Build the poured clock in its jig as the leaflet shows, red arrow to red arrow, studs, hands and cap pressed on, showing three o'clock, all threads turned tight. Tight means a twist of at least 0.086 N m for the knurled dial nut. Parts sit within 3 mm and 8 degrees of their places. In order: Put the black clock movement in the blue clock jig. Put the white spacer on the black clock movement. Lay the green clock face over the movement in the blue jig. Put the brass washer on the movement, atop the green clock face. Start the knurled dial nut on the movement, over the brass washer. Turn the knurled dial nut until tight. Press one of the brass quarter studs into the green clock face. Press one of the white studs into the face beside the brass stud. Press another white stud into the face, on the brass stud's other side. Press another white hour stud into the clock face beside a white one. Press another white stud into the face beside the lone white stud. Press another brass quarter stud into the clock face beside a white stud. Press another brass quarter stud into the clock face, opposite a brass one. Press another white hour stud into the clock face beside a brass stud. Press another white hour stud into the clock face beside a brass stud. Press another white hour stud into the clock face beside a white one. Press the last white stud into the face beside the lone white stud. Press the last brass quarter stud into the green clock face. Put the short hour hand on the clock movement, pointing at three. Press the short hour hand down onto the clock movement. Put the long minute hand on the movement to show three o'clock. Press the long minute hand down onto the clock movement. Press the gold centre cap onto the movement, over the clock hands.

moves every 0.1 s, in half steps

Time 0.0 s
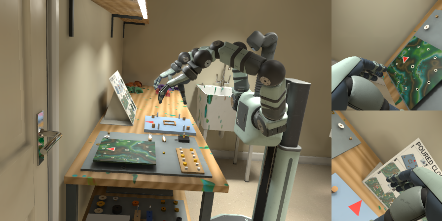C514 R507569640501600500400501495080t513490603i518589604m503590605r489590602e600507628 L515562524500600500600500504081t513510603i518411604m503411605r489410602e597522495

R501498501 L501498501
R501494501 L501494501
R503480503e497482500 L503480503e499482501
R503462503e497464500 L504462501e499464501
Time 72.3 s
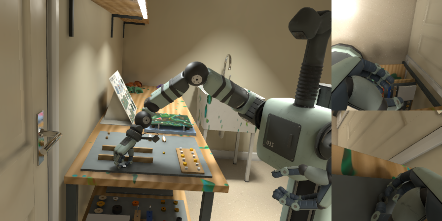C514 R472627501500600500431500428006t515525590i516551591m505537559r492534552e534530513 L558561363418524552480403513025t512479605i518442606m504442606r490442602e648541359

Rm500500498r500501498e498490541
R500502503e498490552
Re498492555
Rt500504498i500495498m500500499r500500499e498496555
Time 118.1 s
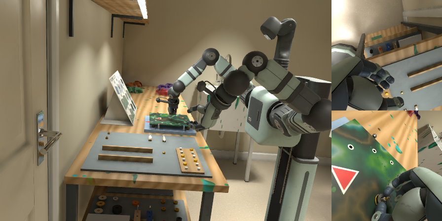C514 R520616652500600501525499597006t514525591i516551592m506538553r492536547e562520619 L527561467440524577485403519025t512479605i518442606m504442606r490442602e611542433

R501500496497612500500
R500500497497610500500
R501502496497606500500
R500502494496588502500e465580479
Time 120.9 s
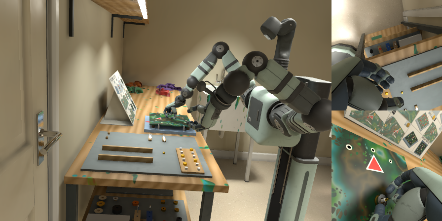C514 R520616652501600500419501558013t515521590i514557592m506537562r492534556e580509636 L527561467440524577485403519025t512479605i518442606m504442606r490442602e611542433

R500500503500398500500e534506552
R497498503500396500500
R499498501500394500500
R500500503500394500500
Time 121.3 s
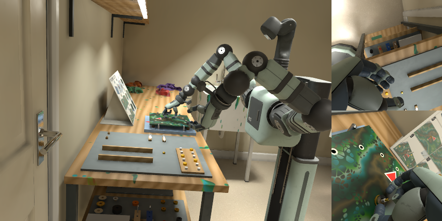C514 R519615651500600500401500484013t515521590i514557592m506537562r492534556e586512649 L527561467440524577485403519025t512479605i518442606m504442606r490442602e611542433

R501500501500394500500
R503500500500394500500
R503500497500392500500
R503500497500394500500
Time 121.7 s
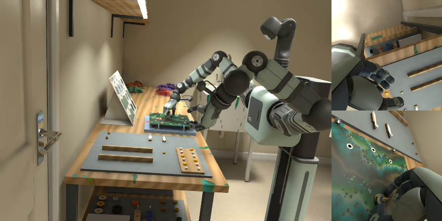C514 R519615651500600500444500417013t515521590i514557592m506537562r492534556e581523655 L527561467440524577485403519025t512479605i518442606m504442606r490442602e611542433

R503502497501396499500
R506502497501398499500t500501500i500499500
R507502498500414500500t500504500i501495500
R506502500500436500500t500505500
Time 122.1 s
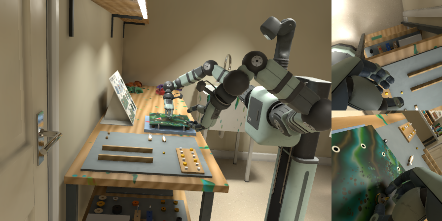C514 R519616651500600500515500401011t515523590i514556592m506537562r492534556e570537655 L527561467440524577485403519025t512479605i518442606m504442606r490442602e611542433

R504500498500464500500i501495500
R503498497500488500500t500498500i501495500
Rt500498499i500499499
Rt500502498i500497498m500500499r500500499
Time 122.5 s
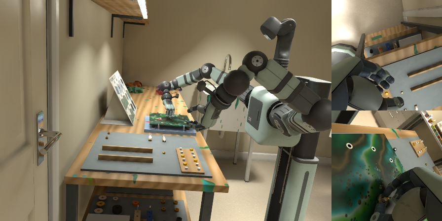C514 R519616650500600500531500405008t515523590i515551592m506537562r492534556e568540655 L527561467440524577485403519025t512479605i518442606m504442606r490442602e611542433

Rt500506497i500496497m500500497r500500497
Rt500503499i500498499
R503500500500518500500t500504499i501496499m500500497
R501500501500542500500m500500497r500500498
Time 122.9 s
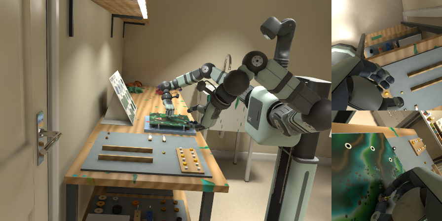C514 R519616651500600500526500403006t515525590i515551591m506537559r492534553e569539655 L527561467440524577485403519025t512479605i518442606m504442606r490442602e611542433

R501498501500568500500t500505498i501494498r500500498
R500498503500592500500t501504498i501495498m500500498r500500498e546440506
R502498504500604500500
R502498504499606501500
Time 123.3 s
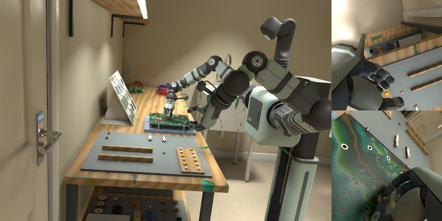C514 R519616651500600500463500407006t514525590i516551591m506537556r492534551e578527656 L527561467440524577485403519025t512479605i518442606m504442606r490442602e611542433

R502498504499606501500i500495498r500501499
R502498504500606500500
R500498503500604500500t501505498i501494497m500500499r500501499
R500498503500604500500
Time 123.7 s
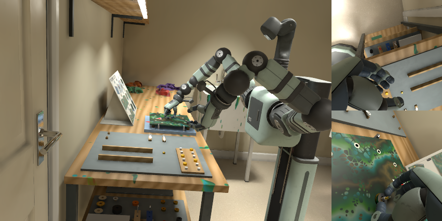C514 R519616652501600500407501463006t515525590i515551591m506537556r492535550e586515652 L527561467440524577485403519025t512479605i518442606m504442606r490442602e611542433

R501498501501604501500t501508497i502492497m500500498r500501498
R501498501501602501500
R501500501499600501500
R500500500499598501500
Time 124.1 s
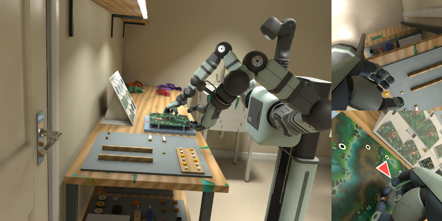C514 R520616652501600500408501539006t514525591i517550592m506537554r492536548e582509638 L527561467440524577485403519025t512479605i518442606m504442606r490442602e611542433

R501500499500598500500t501509496i500492496m500501499r499500499
R500500497500602500500
R500500497499606501500
R500500497499608501500
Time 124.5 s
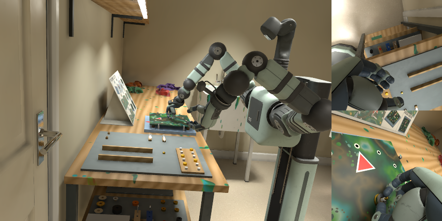C514 R520616652500600500461500592006t514525591i516550592m506538553r491536547e570511619 L527561467440524577485403519025t512479605i518442606m504442606r490442602e611542433

R500502497500608500500
R501502496499606499500
R501502496497606500500
R500502494497608500500
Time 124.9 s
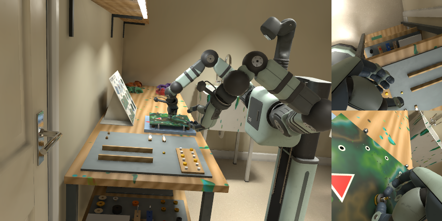C514 R521616652500600501540499592006t514525591i516550592m506538553r491536547e560522614 L527561467440524577485403519025t512479605i518442606m504442606r490442602e611542433

R498502496497608500500
R498502496497606500500
R498502496496594502500
R497502494496572502500
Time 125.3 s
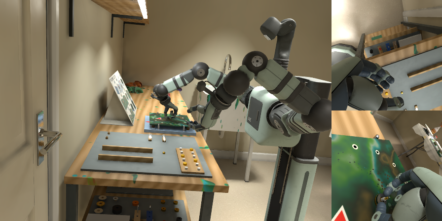C514 R520616651500600501593499537006t514525591i516550592m506538553r491536547e551539614 L527561467440524577485403519025t512479605i518442606m504442606r490442602e611542433

R498502496497546500500
R498502496497520500500
hold
hold
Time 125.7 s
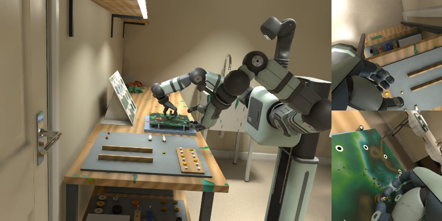C514 R520616651500600501599499517006t514525591i516550592m506538553r491536547e550544614 L527561467440524577485403519025t512479605i518442606m504442606r490442602e611542433

Rt502509496
R500502500497500500500t501504498i500496498
R500500500497502500500t499500500i500499500
R500500500499500501500t500499500i500501500
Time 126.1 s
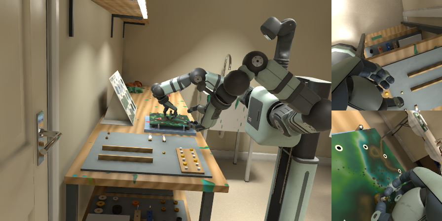C514 R520616651501600501599499516006t515525591i515551592m506538553r491536547e549544614 L527561467440524577485403519025t512479605i518442606m504442606r490442602e611542433

R500500500499492501500
R501500501497476500500t500498500i500501500
R503500503500458500500t500498500i500501500
R504500504500434500500t500495500i500505500
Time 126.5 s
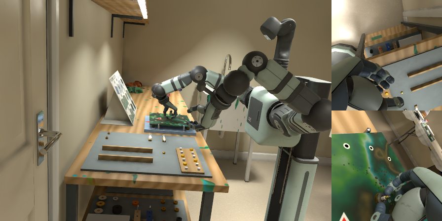C514 R520616651500600500594500533009t514524591i515553592m506538553r491536547e551540614 L527561467440524577485403519025t512479605i518442606m504442606r490442602e611542433

R503500506500408500500t499497500i499507499m500499504r500499504
R503500506500392500500t500499500m500498506r501498505
R502498504501388501500i499501500m500499506r501498506e544422502
R502498504501388501500i500499500m500500505r500499504
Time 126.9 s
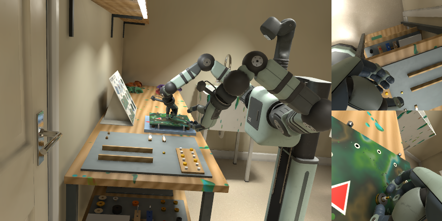C514 R520616651501600499554500584014t514521591i514559592m506536558r491534551e559523615 L527561467440524577485403519025t512479605i518442606m504442606r490442602e611542433

R500498506501388501500r500500503
R500500506501386501500m500500502r500500502
R499500504500386500500
R499500504500392500500m500500501
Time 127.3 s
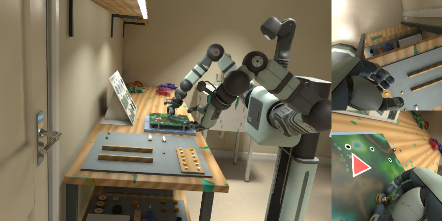C514 R520616652501600500461501592013t514521591i515558592m506537562r492534555e570511621 L527561467440524577485403519025t512479605i518442606m504442606r490442602e611542433

R499498504501398501500
R499498504501400501500
R499500504500402500500
R500500503500402500500
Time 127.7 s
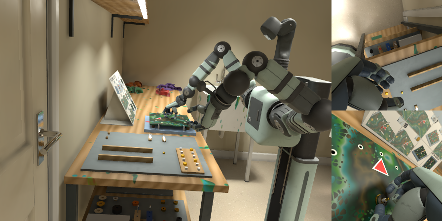C514 R519616652501600500408501539013t514521591i515558592m506537562r492534555e582509639 L527561467440524577485403519025t512479605i518442606m504442606r490442602e611542433

R500500503500396500500
R499500501500388500500
R500500500500384500500
R503500500500384500500
